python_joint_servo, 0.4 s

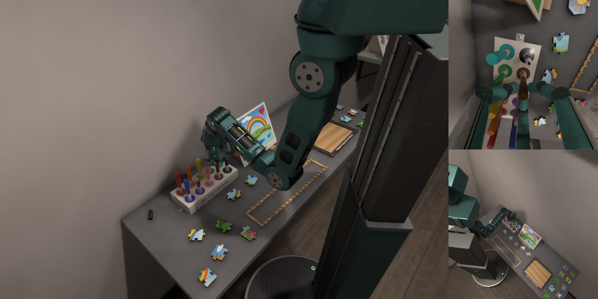R joints 36 5 111 -14 -79 -160, 371 -244 137, -1 1 -100, -53 85 1, 18, tips 0 -18 152, 15 9 152, -14 8 152. Torso joints 786. Base. Camera 204 564 873, 12 -76 -64, -99 -11 -7
arm.servo_j([0.627, 0.089, 1.942, -0.248, -1.385, -2.795])
arm.gripper.move(0.018)
arm.move_thumb(0.000, -0.018, 0.152)
arm.move_index(0.015, 0.009, 0.152)
arm.move_middle(-0.014, 0.008, 0.152)
torso.move(0.786)
base.move(0.000, 0.000, 0.000)

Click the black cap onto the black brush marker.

arm.gripper.move(0.025)
arm.move_thumb(0.000, -0.021, 0.153)
arm.move_index(0.018, 0.010, 0.153)
arm.move_middle(-0.018, 0.010, 0.152)
